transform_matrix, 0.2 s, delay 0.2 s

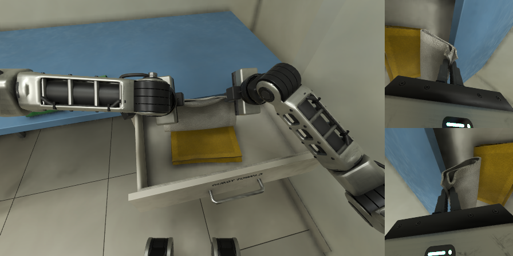R 520 -111 860, 64 25 -73, -73 -11 -68, 7. L 493 61 859, 69 -5 -72, 73 10 68, 7. Base. Head 0 52. Camera 115 0 1222, 62 0 -79, 0 -100 0
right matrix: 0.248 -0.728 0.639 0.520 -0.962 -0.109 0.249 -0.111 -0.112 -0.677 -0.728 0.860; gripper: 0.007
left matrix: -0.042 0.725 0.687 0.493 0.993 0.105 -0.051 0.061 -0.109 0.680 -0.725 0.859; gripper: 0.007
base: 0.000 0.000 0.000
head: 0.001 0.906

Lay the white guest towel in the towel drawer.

right matrix: 0.216 -0.740 0.636 0.531 -0.971 -0.093 0.221 -0.116 -0.104 -0.666 -0.739 0.830; gripper: 0.004
left matrix: -0.022 0.738 0.675 0.508 0.995 0.083 -0.059 0.057 -0.100 0.670 -0.735 0.829; gripper: 0.005
